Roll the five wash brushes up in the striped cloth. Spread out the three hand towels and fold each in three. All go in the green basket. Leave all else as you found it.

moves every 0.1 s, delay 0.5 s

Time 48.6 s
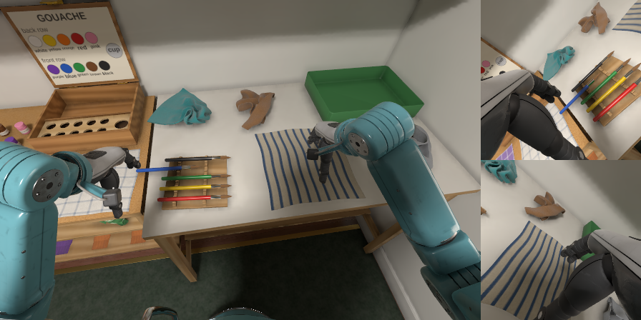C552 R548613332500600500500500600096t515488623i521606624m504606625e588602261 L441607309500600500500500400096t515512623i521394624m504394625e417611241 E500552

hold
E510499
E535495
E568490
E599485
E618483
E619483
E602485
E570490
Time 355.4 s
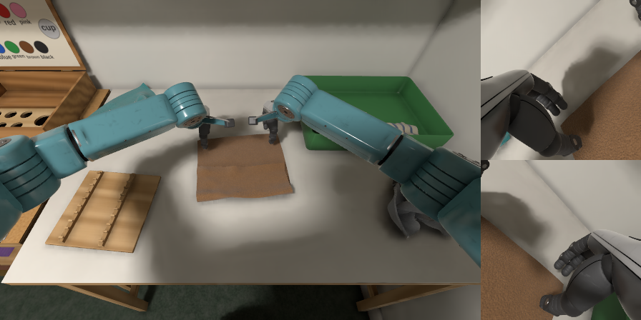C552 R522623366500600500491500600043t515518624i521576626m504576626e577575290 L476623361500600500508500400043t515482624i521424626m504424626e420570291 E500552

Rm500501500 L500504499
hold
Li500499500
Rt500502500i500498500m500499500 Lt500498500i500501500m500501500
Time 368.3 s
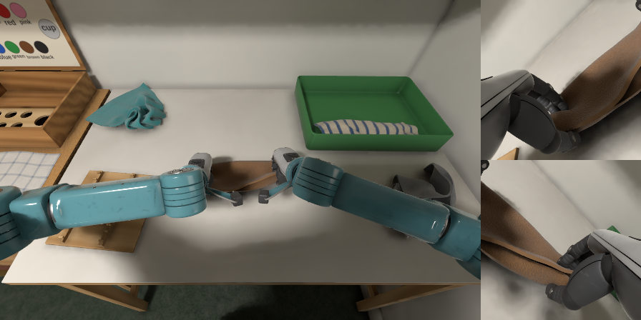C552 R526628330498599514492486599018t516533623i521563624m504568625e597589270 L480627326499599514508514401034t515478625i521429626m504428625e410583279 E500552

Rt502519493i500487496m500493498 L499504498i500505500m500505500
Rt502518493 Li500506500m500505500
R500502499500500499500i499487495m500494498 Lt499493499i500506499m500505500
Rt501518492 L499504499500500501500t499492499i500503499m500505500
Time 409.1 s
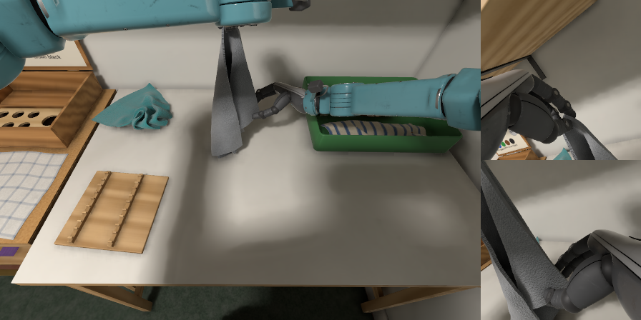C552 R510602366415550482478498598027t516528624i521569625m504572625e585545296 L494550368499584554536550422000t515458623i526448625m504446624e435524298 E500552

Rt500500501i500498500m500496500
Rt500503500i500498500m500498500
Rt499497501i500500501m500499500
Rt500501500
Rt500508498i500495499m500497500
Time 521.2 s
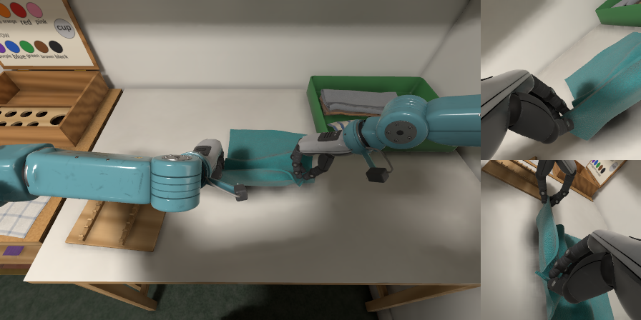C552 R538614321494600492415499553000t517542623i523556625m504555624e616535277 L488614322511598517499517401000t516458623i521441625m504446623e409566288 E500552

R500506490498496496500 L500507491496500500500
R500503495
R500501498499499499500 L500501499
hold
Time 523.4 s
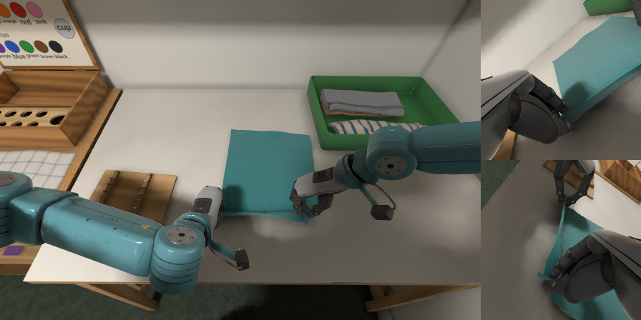C552 R540625304508599486407513535001t516541623i521558625m504556624e615539277 L488627304510597521500521402002t516460623i521442625m504443625e411578283 E500552

R501498499501502501500t500498500i499504499m500505500 L501499499t500501500i500498500m500499500
R501498498501506501500t500494500i500507499m500509500 L501499498499500500500t500506500i500493500m500494500
R501497498501511502500t500497500i500504500m501505500e509508489 L501499497497500500500t500501500i500499500m500499500
R502496498501514502500t500494500i500506500m501507500 L500499496497500500500t500506500i500494500m500494500
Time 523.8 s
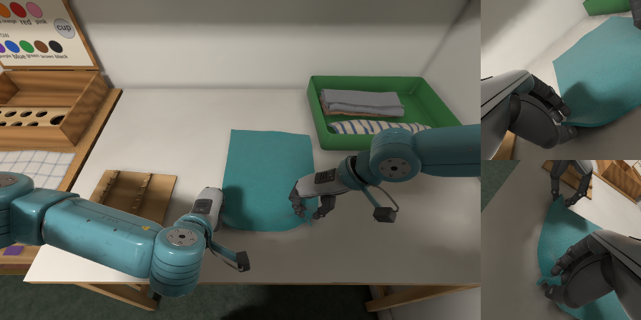C552 R540625304507599486408512536018t515531624i521564626m504564626e616539276 L489626303510597520500521402017t515469624i521438625m504437625e412579283 E500552

R503496497501515502500 L500498496497500500500t500501500i500499500m500499500
R502495497501515502500t500495500i500504500m500504500 L500499496496500500500t500506500i500495500m500495500e500496503
R502495498501515502500t500495500i500503500m500503500 L500499497496500500500t500502500i500499500m500499500
R502495498501516502500 L501498497496500500500t500505500i500495500m500495500
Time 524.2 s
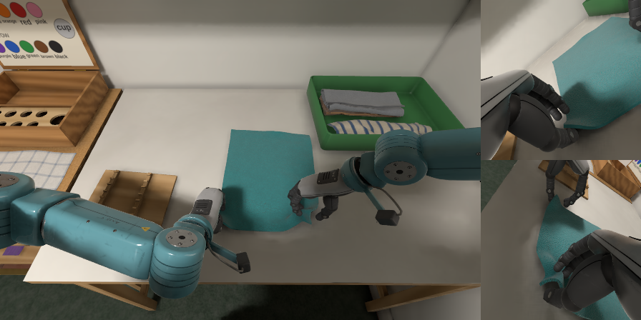C552 R541624303505599487409510541030t515527624i521572625m504572625e618540274 L489626302510597520500520402025t515473624i521433625m504433625e412579283 E500552

R501495498502516502500 L500498498497500500500m500497500
R500496498502515501500m500499500 L500497499497500500500
R500496499501515501500t501501500i500502500m500502500 L500497500
R500496499501516501500t501505499i500498500m500499500 L501495501498500500500t501501500m500499500
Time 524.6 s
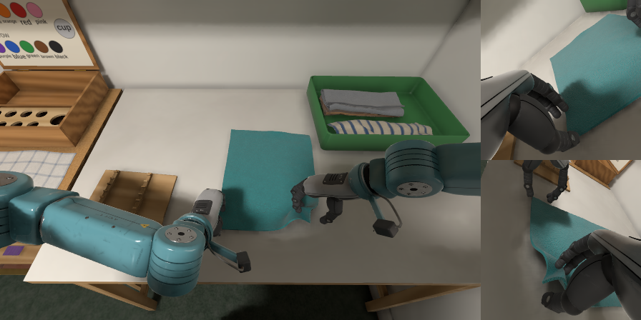C552 R541622302499599488420507559042t515521624i521578625m504579625e622543269 L489626301510598515500515401034t515477624i521429625m504428625e412578283 E500552

R501497499502516501500t500499500m500496500 L502494501498500500500
R501497499502516501500t500503500m500498500 L502493501498500500500
R500497499502516501500t500496500m500497500 L502492502t500501500i500499500
R500497499502516500500i500500501m500497500 L502491502498500500500
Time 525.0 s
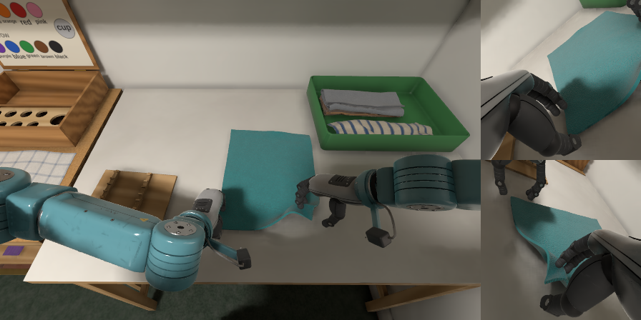C552 R542620301494599491435503576047t515518624i521579625m504581625e625547264 L489625299511599510500510401042t515482624i521424625m504424625e412577284 E500552

R500497499502516500500t500497500 L502490502
R500497499502516501500m500497500 L502490503498500500500
R500498500502515501500e493505509 L502490503498501500500
R499499500501510500500 L502492503
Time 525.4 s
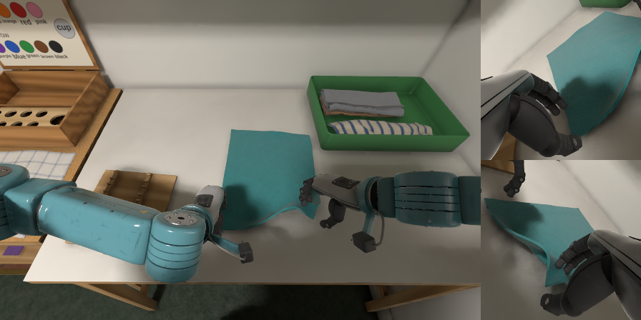C552 R542618301491599495455500589044t515519624i521577625m504579625e625550263 L490622300510599507500507400044t515482624i521424625m504423625e412576285 E500552

hold
hold
hold
hold
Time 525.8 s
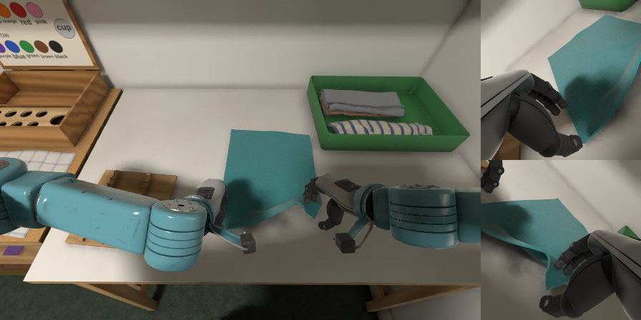C552 R542617301489599500478497597045t515517624i521576626m504577625e624554265 L490618301511599505500505400045t515483624i521423625m504423625e413574286 E500552

R504502500497495497500
R507505499493490494500
R507507500492487493500i499501499
R506507500492487493500t500501500
R505507501492487493500
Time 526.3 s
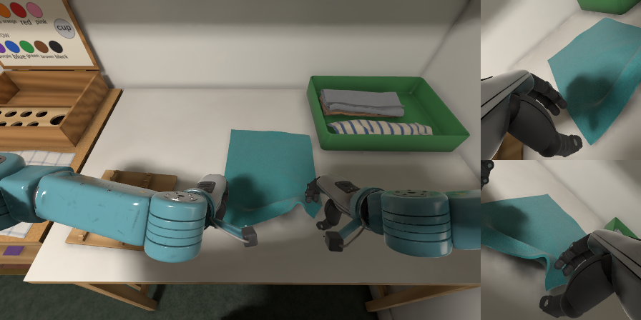C552 R542617301489599502487496599045t515517624i521576626m504577625e622555267 L491616301511599504499504400045t515483624i521423625m504423625e413573287 E500552

R503507501493488494500
R501509501495491496500
R501511500496495497500i500500501m501499499
R501511499497497498500
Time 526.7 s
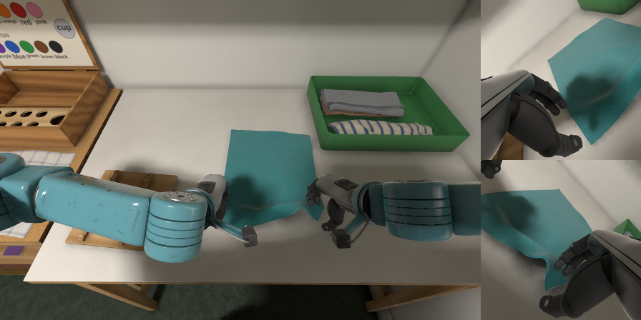C552 R544619301496600494475505597045t515517624i521576626m504576625e623552267 L491616301511599504499504400045t515483624i521423625m504423625e413573287 E500552

R501511500497497499500i501499500
R501509500497497499500i501499500
R501507500497497499500
R502505497m500501501
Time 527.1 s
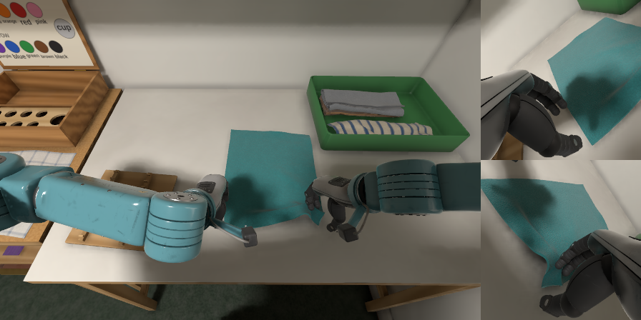C552 R546621301506599485461516591044t515517624i521577625m504576625e621550269 L491616301511599504499504400045t515483624i521423625m504423625e413573287 E500552

R503503494
R505503490i499500500
R506503487
R507502484e506498492
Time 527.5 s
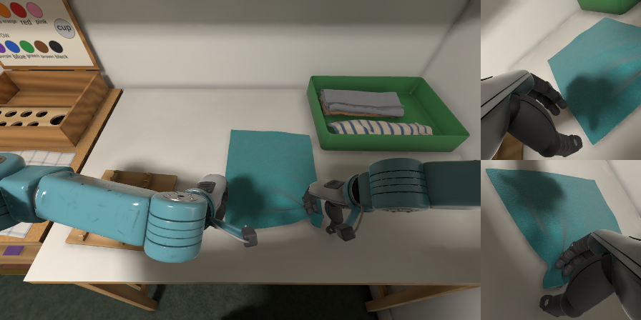C552 R546626301510597480456522587043t515517624i522576625m505575624e620551271 L491616301511599504499504400045t515483624i521423625m504423625e413573287 E500552

R507502483m500501501 L500500500
R506503484
R505503485
R505502488
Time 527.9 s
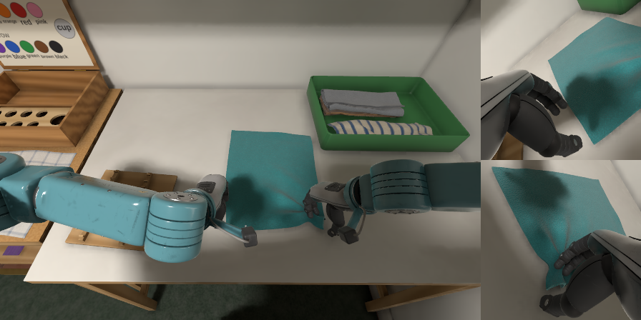C552 R547627299510597480454523586043t515517624i522576625m505576625e621551270 L491616301511599504499504400045t515483624i521423625m504423625e413573287 E500552

R504502492
R502498496500501499500
R500494499501502500500
R498490502501503501500m500501500
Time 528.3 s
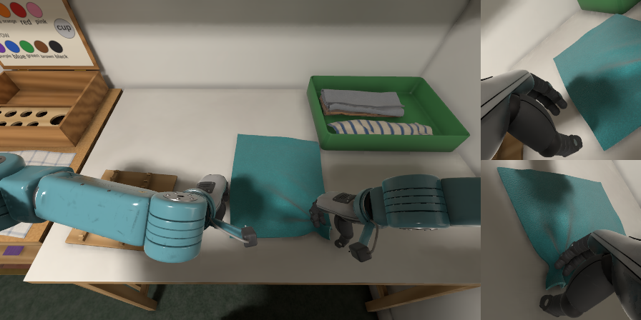C552 R549627293510597480454523586044t515517624i521576625m504576625e624550266 L491616301511599504499504400045t515483624i521423625m504423625e413573287 E500552

R497488504502503501500
R497490506504505501500
R496493507505508502500
R494495508505510502500
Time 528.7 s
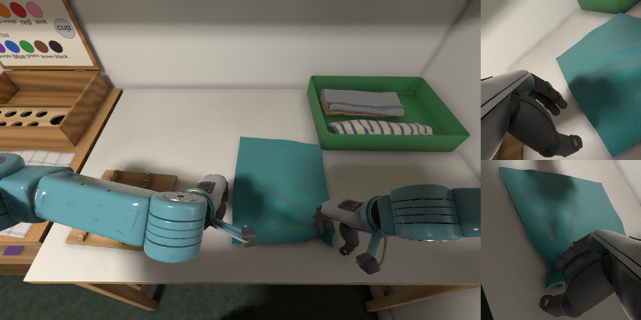C552 R551626289511597480455523586044t515517624i521576625m504576626e625550263 L491616301511599504499504400045t515483624i521423625m504423625e413573287 E500552

R493496510506509502500
R492497512506509502500m500499500
R491499512506509502500
R494499508
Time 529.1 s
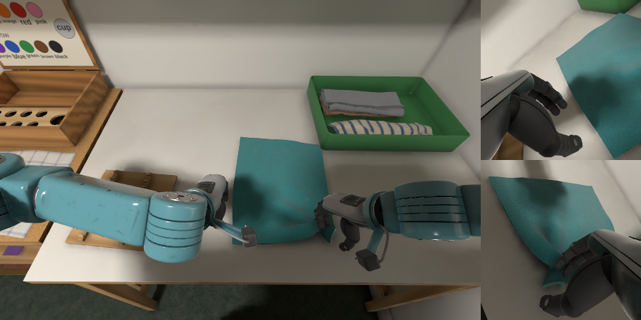C552 R550622291508598483459519589044t515517624i521576625m504577625e625550263 L491616301511599504499504400045t515483624i521423625m504423625e413573287 E500552

R498500503501502501500
hold
hold
hold
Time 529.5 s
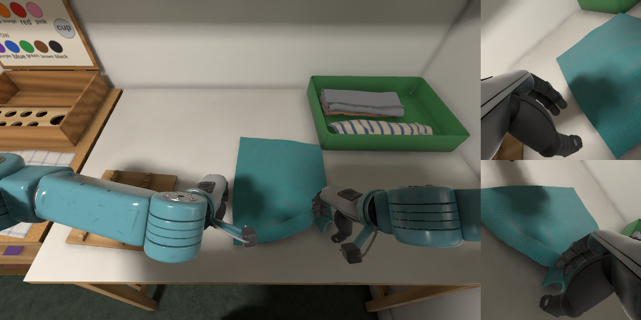C552 R547620296503599490472510595044t515517624i521576625m504577625e623552266 L491616301511599504499504400045t515483624i521423625m504423625e413573287 E500552

R500501500501499500500 L511505495500502502500
R500502499 L522509490500504504500i500501500e527505508
R500503499501499500500i499501501 L525511488500506505500e531505508
R500503500502499500500 L522510490500506505500t500499500e527504506
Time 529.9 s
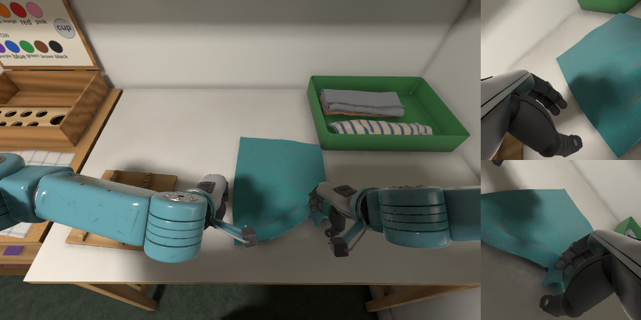C552 R545620298501600493477507597043t515517624i521576625m504576625e622553268 L491616301511599504499504400045t515483624i521423625m504423625e413573287 E500552

R499503500 L517510492500506505500m500501500
R500504500502500501500m501499499 L512510494500506504500
R500505500502499501500i500501499e500501499 L507511495499504502500
R500505500503499501500e500501499 L503511497
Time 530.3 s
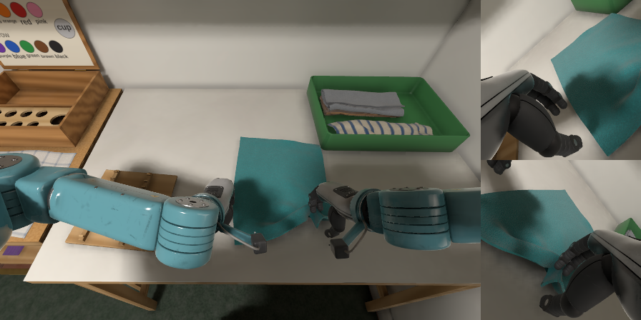C552 R545621298501600494476506597043t515517624i521576625m504576625e622554268 L495618299508600503496504400045t515483624i521423625m504423625e419574288 E500552

R499505501503499501500 L502511498
R499506500503499501500i500501500 L502511498
R500505501503499500500 L501509499
R500504500503500500500 L500506499
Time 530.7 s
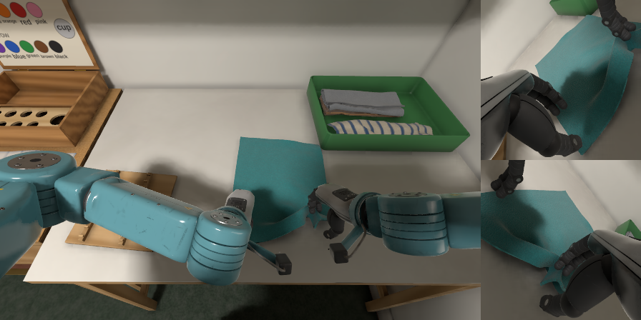C552 R545622298501600496475504597044t515517624i520576626m504577626e622555267 L502622296501600503488503401044t515482624i521424625m504424625e428576290 E500552

R500502500
hold
hold
Rt500501500i500499500m500500501 Lt500497500i500502500m500501500
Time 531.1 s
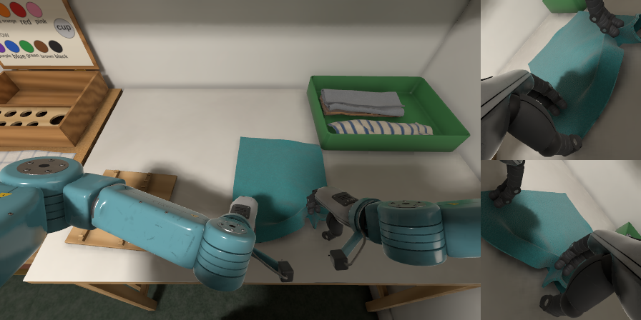C552 R545624298499600501473499596044t515517624i521576625m504576625e622556266 L504627294500600502485502401043t515482624i521424625m504424625e429578289 E500552

Rt500507499i500495499m500498500 Lt500491499i500506500m500503500
Rt500502500i500499500m500499500 Lt501486498i500509499m500505499
Rt500508499i500495499m500497499 Lt501486497i500510498m500506499
Rt500500501i500499501m500498501 Lm500506499
Rt500502500i500498500m500499500 Lt500498500i500503500
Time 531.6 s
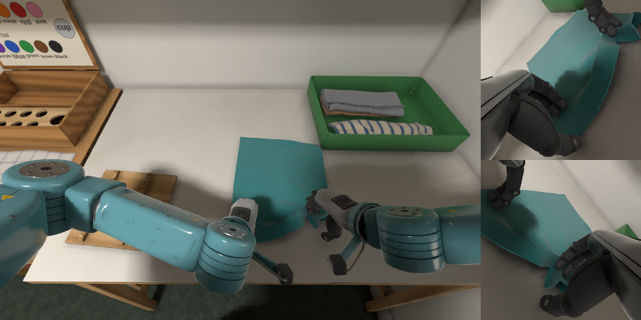C552 R545625298499600504473496596044t515517624i521576625m504576625e622557266 L504628294501600503485503401043t515482624i521424625m504424625e429579289 E500552

Rt501508498i499494499m500497499 Lt499503502i500500501m500501501
Rt500498500i499500500m500499500 Lt499504502m500500501
Rt500498500i500501500 Lt499504501
Rt500501500i500498500m500499500 Lt500504500i500498500m500499500
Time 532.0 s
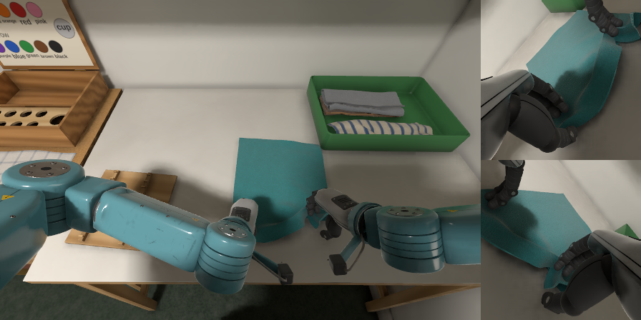C552 R545625298499600503473497596035t515523624i521573625m504574625e622557266 L504629294501600503485503401022t516468622i521433624m504430624e429579289 E500552

Rt500499501i501500500m500499500 Lt500506501i500496501m500498501
Rt500504500i500497500m500498500 Lt500505501
Rt500498501i500501501m500500501 Lt500502501i500498501m500500501
Rt500505499i499497500m500498500 L500502501
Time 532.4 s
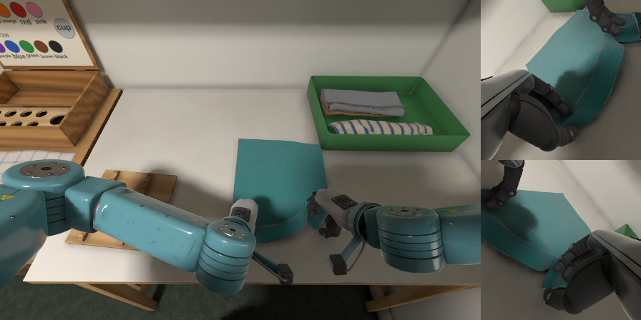C552 R545625298499600503473497596031t515525623i521570625m504572625e622557266 L504629294501600502485503401022t516470624i521434625m504432625e429579289 E500552

Rt500500501i500499500 Lt500496499i500501500
Rt500502500i500497500 Lt500490498i500504499m500502499
Rt500509498i500493498m500496499 Lt501486497i500507498m500503499
Rt500502500i500499500m500499500
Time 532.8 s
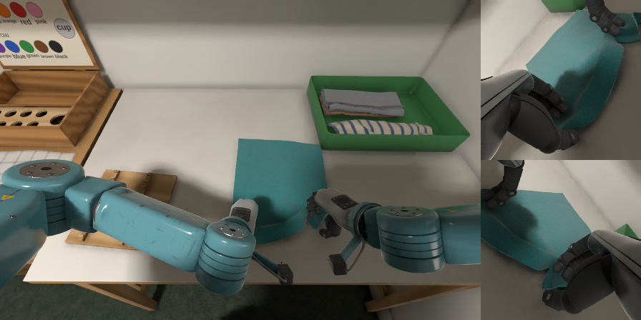C552 R545625298499600503473496596029t515526624i521569625m504571625e622557266 L504628294501600502485502401029t515475624i521432625m504431625e429579289 E500552

Rt500506499i500497499m500498500 Lt501488496i499508498m500504499
Rt500497501i500501501 Li499507498m500504499
Rt500501500i500499500 Lt500495499i500505499m500503500
Rt500507498i500495499m500497499 Lt500500501i500502500
Rt500499501i500499501m500496501 Lt500496499i500504499m500502500
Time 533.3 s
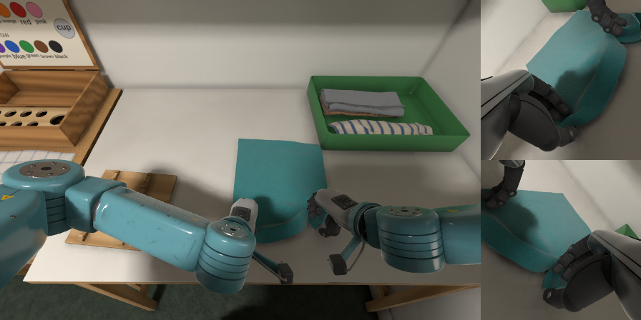C552 R545625298499600503473497596023t515529624i521566625m504569625e622557266 L504629294501600503485503401017t515467623i521436624m504433624e429579289 E500552

Rt500502500i500498500m500499500 Lt500497499i500504499m500502500
Rt500495502i500502501m500500501 Lt500499500i500503500
Rt500497501m500499500 Lt500502501i500501501m500500501
Rt500499500i499500500m501500500 Lt500497499i500504499m500502500
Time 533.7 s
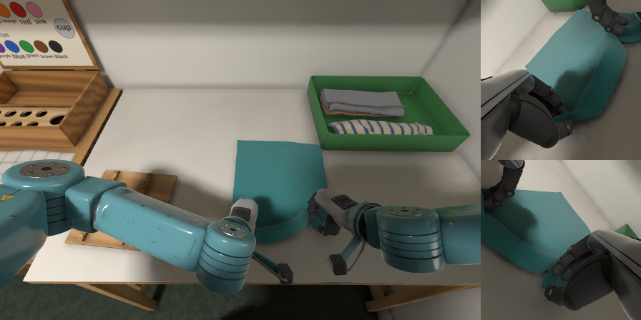C552 R545625298499600503473497596019t515531624i521564625m504567625e622557266 L504629294501600502485502401005t516459621i520441623m504437623e429579289 E500552

Rt500506498i500496499m500498499 Lt500495499i500505499
Rt500503500i500497500m500495500 Lt501489496i500508497m500505499
Rt500506498i500496499m500498499 Lt501489496i500509497
Rt501514496i499492497m500496498
Rt500499500i500501500m500499500 Lt500491497i499508498
Rt500501500i500498500m500498500 Lt500492497i499507498
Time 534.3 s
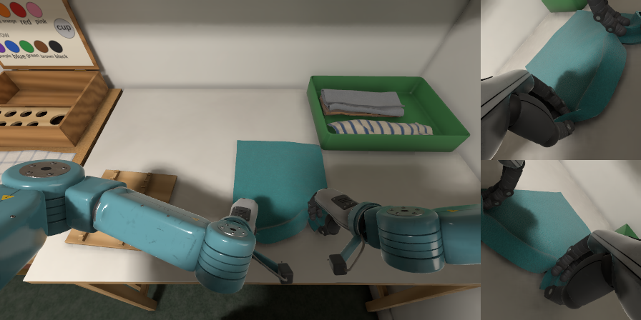C552 R545625298499600503473497596018t515531625i521562625m504565625e622557266 L504629294501600502485502401006t516461622i521441624m504438624e429579289 E500552

Rt501504499i500496499m500497500 Lt500493498i499506498
Rt502515494i500490496m501494498 Lt501487496i500510497m500504499
Rt502515494i499490496m501494498 Lt501486495i500510496
Rt499492503i500505502m500502501
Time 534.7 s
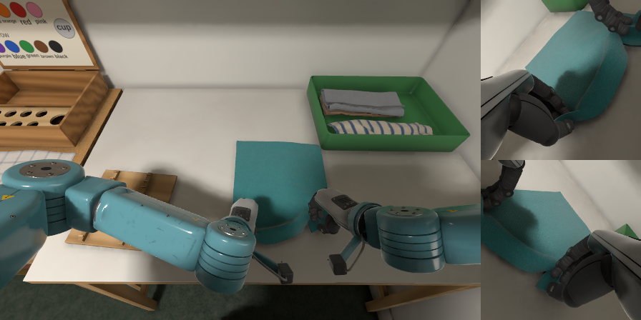C552 R545625298499600503473497596004t516539622i521557624m504561624e622557266 L504629294501600502486502401003t517459622i521442624m504441624e429579289 E500552

Rt500499501i500501501m500500501 Lt501488496i499510497m500504499
Rt501507498i500495498m500497499 Lt500490496i499509497
Rt501509497i500495498 Lt500491497i499508498
Rt501510496i499494497m500496498 Lt501485494i499512496m501505498
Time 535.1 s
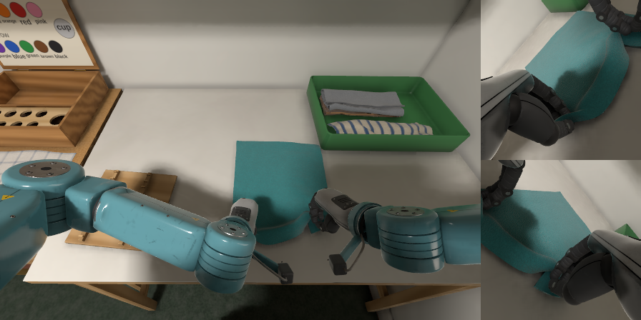C552 R545625298499600503473497596000t516544621i521553623m504557624e622557266 L504629294501600502485502401003t516460622i521442624m504441624e429579289 E500552

Rt501508497i499495498
Rt502514494i499490496m500495498 L499502500500500501500t502480491i500515494m501507497
Rt503516493i500489496m500494498 Lt502479491
Li499515494m500507497
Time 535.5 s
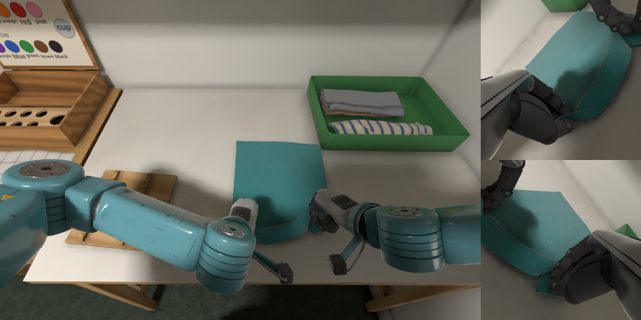C552 R545625298499600503473497596000t516543622i521554624m504557625e622557266 L504628294501600502485502401002t516459623i521442625m504442625e429579289 E500552

Rt504515493i499487495m500496499 L500502499
Rm501496499 Li498516493
Rt504515493 Lt502479490m500507497
Ri499486494 L499502500
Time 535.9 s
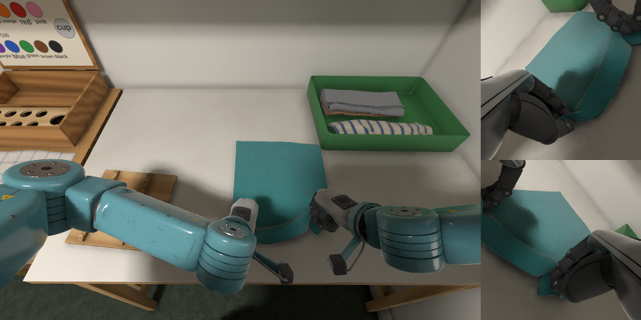C552 R545625298499600503473497596000t515546621i520553623m504556624e622557266 L504628294501600503485503401001t516459623i521443625m504443624e429579289 E500552

Rt504516493
Rm500496498
hold
R500499500500499500500t504515493
R501498500t503507496i500491496m500499499
